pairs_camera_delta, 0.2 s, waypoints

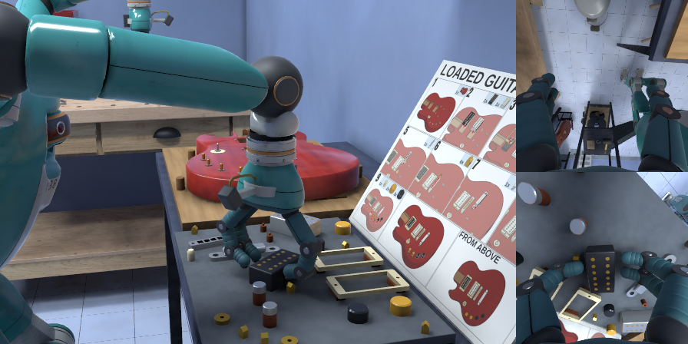R 15 126 757, -1 96 28, -78 -18 60, 48, tips 0 -33 129, 12 32 130, -12 32 130. L -296 -271 1536, 1 96 29, 22 28 -93, 126, tips 0 75 145, 12 -74 147, -12 -74 147. Base. Camera 1209, 0 -96 -29

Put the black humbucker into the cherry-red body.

R: position x=+3 y=-1 z=+3 grip=+1 thumb thumb_x=+0 thumb_y=+0 thumb_z=+0 index index_x=+0 index_y=+1 index_z=+0 middle middle_x=+0 middle_y=+1 middle_z=+0 | L: position x=+0 y=+0 z=+0 | base forward=+0 left=+0 turn_left=+0.0
